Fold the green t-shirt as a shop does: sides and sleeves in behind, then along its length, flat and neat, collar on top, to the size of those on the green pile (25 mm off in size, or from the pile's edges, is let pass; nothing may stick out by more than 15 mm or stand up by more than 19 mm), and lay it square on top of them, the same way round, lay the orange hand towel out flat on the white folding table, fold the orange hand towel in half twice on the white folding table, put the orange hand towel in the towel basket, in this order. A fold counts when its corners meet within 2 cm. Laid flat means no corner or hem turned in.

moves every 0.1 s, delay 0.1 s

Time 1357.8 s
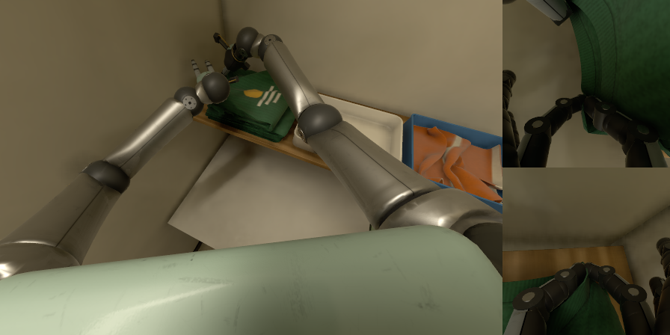C559 R473604437459566562549459577000t500492645i523578645m500503647r477577645e540576324 L458602401468552579520585452000t500506644i523422645m500495648r477414642e411595297 E494559

R500498498
L500499498
hold
hold
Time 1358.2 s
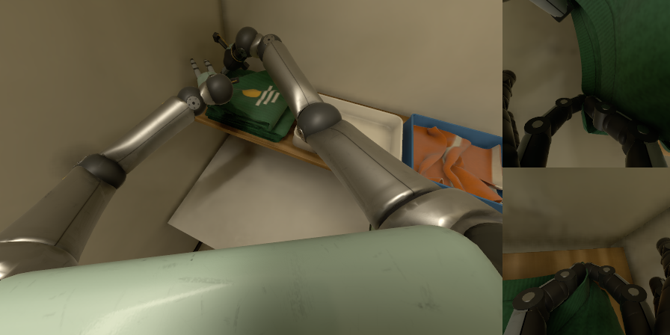C559 R473604437458566562549459577000t500492645i523578645m500503647r477577645e540575324 L457602401464550579518587454000t500506644i523422645m500495648r477414642e409591299 E494559

hold
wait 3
R499499498499501501500 L500499499500499501500
R498500499 L499499499500499502500
R496500500499500502500 L498499499500498503500
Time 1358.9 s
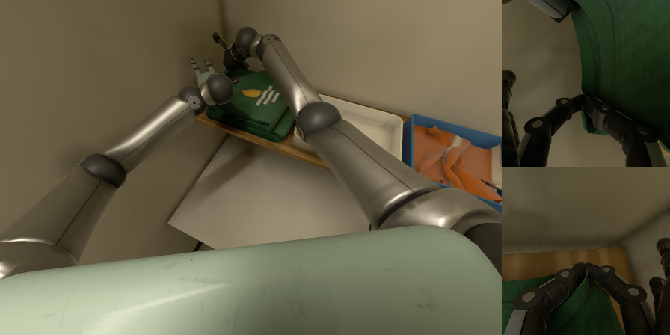C559 R472604437458567562550460577000t500492645i523578645m500503647r477577645e539574324 L457602401463549579517587453000t500506644i523422645m500495648r477414642e410591300 E494559

R495500501500500502500 L497499499500498504500
R495500501500501502500 L498499499500498504500
R496500500 L498499499501497504500
R496499500499500501500 L499499499501498504500
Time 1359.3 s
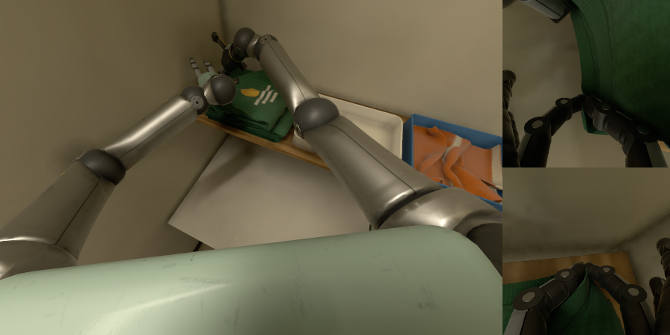C559 R470604439457566562552462577000t500492645i523578645m500503647r477577645e537572324 L456602402458548577514588454000t500506644i523422645m500495648r477413642e410589301 E494559

R497500500499500501500 L499499499500498503500
R498499498
hold
hold
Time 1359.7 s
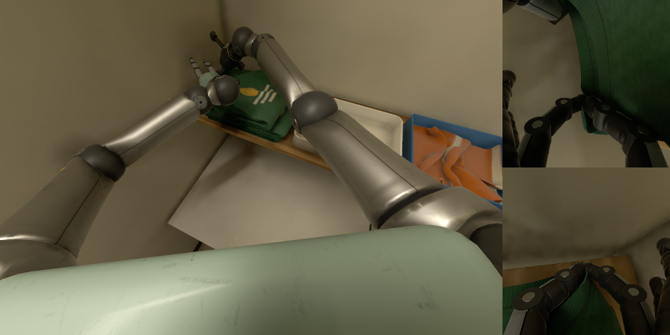C559 R468605439456566561552463577000t500492645i523578645m500503647r477577645e535568324 L455602402455546576513588454000t500506644i523422645m500495648r477413642e411587302 E494559

hold
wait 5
R502498496t500528482i500502499m500459466r500503499 L500498498t500475483i500498498m500543465r500496497
Rt500511492i500512494m500481485r500512494 L501497498t500494494i500489494m500520485
R501497496t500489499i500516491m500511498r500518490 L501496499t500517501i500482489m500488498r500490493
